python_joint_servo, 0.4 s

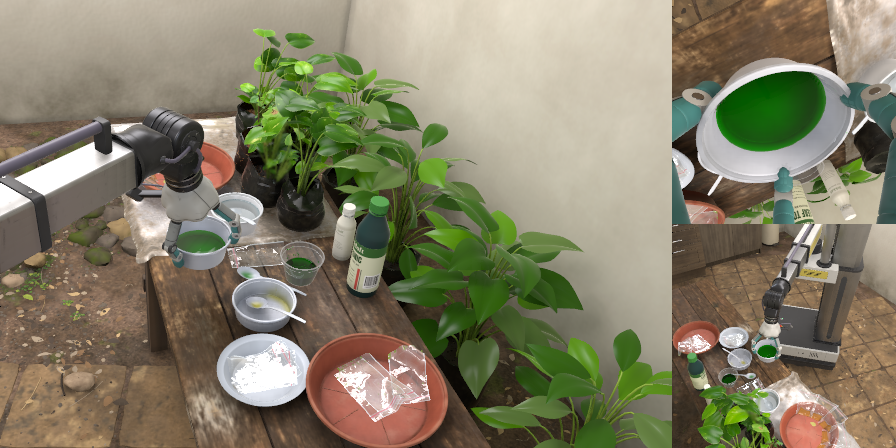R joints -82 133 133 0 -73 -1, 160 769 801, 3 29 -96, 12 95 29, 100, tips 0 -60 146, 49 28 146, -49 28 146. Torso joints 557. Camera 658 -36 1551, -24 77 -59, 91 39 14
arm.servo_j([-1.427, 0.133, 0.133, 0.008, -1.278, -0.023])
arm.gripper.move(0.100)
arm.move_thumb(0.000, -0.060, 0.146)
arm.move_index(0.049, 0.028, 0.146)
arm.move_middle(-0.049, 0.028, 0.146)
torso.move(0.557)

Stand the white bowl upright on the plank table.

arm.servo_j([-1.464, 0.122, 0.122, 0.000, -1.279, 0.003])
arm.gripper.move(0.085)
arm.move_thumb(0.000, -0.049, 0.146)
arm.move_index(0.034, 0.020, 0.145)
arm.move_middle(-0.034, 0.020, 0.145)
